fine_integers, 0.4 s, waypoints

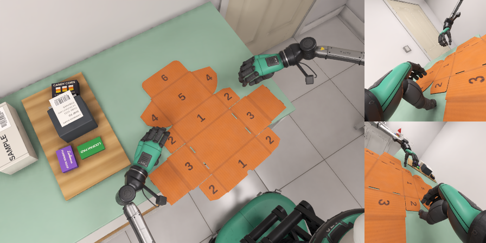R 607 -185 75, 18 37 -91, 40 82 41, 19, tips 16 29 124, 21 62 125, 4 65 125, -12 65 122, -28 67 109. L 626 190 44, 29 -57 -77, -35 68 -64, 72, tips 16 0 124, 21 -87 125, 4 -87 125, -13 -87 121, -28 -89 109. Base. Camera 393 317 962, 26 -24 -94, -63 -78 2
60694,-18470,7541,6644,29062,6203,1912,1558,2916,12387,2090,6185,12511,408,6472,12513,-1248,6504,12157,-2792,6736,10899,62571,18961,4395,-6510,27384,-9967,7160,1583,-22,12367,2090,-8655,12522,404,-8709,12500,-1253,-8704,12139,-2777,-8948,10915,0,0,0

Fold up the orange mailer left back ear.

60723,-18451,7501,6629,29064,6209,2053,1523,2893,12393,2091,6424,12520,408,6407,12534,-1250,6494,12159,-2771,6782,10891,63660,18458,4873,-6124,25894,-12440,6579,1435,-575,12415,2085,-8660,12522,408,-8727,12502,-1249,-8722,12140,-2734,-8871,10933,7,3,-2
